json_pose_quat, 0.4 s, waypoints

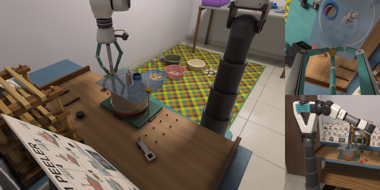R 423 -400 164, 0 0 -100, 99 -11 0, 22, tips 0 -17 198, 16 9 199, -14 9 199. Base. Camera 866 172 567, -60 -53 -60, -65 76 -2
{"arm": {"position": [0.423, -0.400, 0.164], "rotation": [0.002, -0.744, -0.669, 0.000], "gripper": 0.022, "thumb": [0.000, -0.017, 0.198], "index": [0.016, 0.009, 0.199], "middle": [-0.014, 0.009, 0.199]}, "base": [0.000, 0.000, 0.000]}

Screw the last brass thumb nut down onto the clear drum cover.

{"arm": {"position": [0.422, -0.399, 0.164], "rotation": [0.003, -0.986, -0.164, -0.001], "gripper": 0.007, "thumb": [0.000, -0.001, 0.192], "index": [-0.006, -0.005, 0.189], "middle": [0.007, -0.004, 0.190]}}
